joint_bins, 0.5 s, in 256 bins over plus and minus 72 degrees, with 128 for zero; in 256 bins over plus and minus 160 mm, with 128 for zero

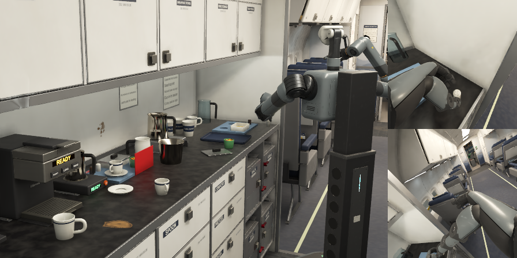R joints -8 71 74 143 -103 95 -66, 372 -299 462, 81 43 -40, 46 -89 -2, 96, tips 17 -13 122, 29 106 123, 6 107 125, -18 107 121. L joints 53 9 -52 65 23 -49 81, 709 -128 53, 7 -54 -84, -99 -12 -1, 34, tips 16 -21 124, 26 -72 125, 6 -72 125, -13 -40 67. Torso joints 728. Base. Camera -1722 1887 664, 84 -50 -21, -51 -86 0

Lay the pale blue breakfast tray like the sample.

128 128 128 128 128 128 128 255 128 128 128 128 128 128 128 128 128 128 128 128 129 123 126 119 126 134 129 58 128 123 128 127 133 128 128 132 128 128 128 128 129 128 128 128
